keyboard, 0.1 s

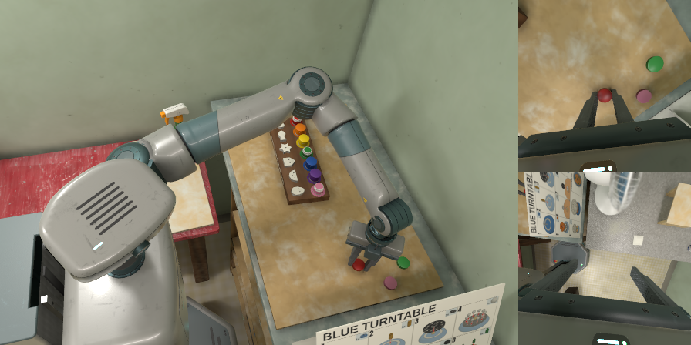R 219 549 -145, 0 100 0, 24 0 -97, 128. L 339 996 431, 0 100 0, 94 0 -33, 33. Base. Camera 1888, 5 81 59, 100 -6 0

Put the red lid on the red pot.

L> a7 r17 w23 q1 x4
